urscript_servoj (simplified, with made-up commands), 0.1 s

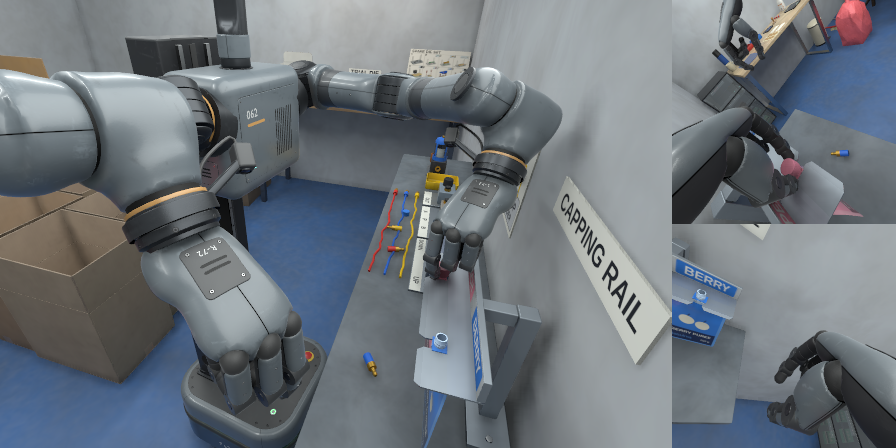R joints 123 136 -114 110 -95 67 -164, 434 -494 1091, -1 -1 -100, 95 -31 -1, 13, tips 17 26 123, 25 67 125, 6 44 75, -13 40 67. L joints 94 7 -59 52 108 -75 -46, 558 -219 1058, 1 1 -100, 30 95 1, 7, tips 15 -30 124, 25 -62 125, 6 -45 64, -14 -42 57. Torso joints 640. Base. Camera 564 -643 1358, -33 79 -51, 91 41 3
right: servoj([2.1486, 2.3812, -1.9828, 1.9286, -1.6608, 1.1693, -2.8666])
right: rq_move(221)
right: set_thumb([0.017, 0.026, 0.123])
right: set_index([0.025, 0.067, 0.125])
right: set_middle([0.006, 0.044, 0.075])
right: set_ring([-0.013, 0.040, 0.067])
left: servoj([1.6392, 0.1292, -1.0215, 0.9132, 1.8809, -1.3150, -0.8033])
left: rq_move(237)
left: set_thumb([0.015, -0.030, 0.124])
left: set_index([0.025, -0.062, 0.125])
left: set_middle([0.006, -0.045, 0.064])
left: set_ring([-0.014, -0.042, 0.057])
set_torso([0.640])
set_base([0.000, 0.000, 0.0000])

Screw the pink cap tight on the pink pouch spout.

right: rq_move(220)
right: set_index([0.026, 0.067, 0.125])
right: set_middle([0.006, 0.044, 0.074])
right: set_ring([-0.013, 0.040, 0.066])
left: servoj([1.6376, 0.1514, -1.0378, 0.9500, 1.8793, -1.2875, -0.7543])
left: rq_move(233)
left: set_thumb([0.016, -0.030, 0.123])
left: set_index([0.025, -0.064, 0.125])
left: set_ring([-0.013, -0.042, 0.057])
set_base([0.000, 0.000, 0.0002])
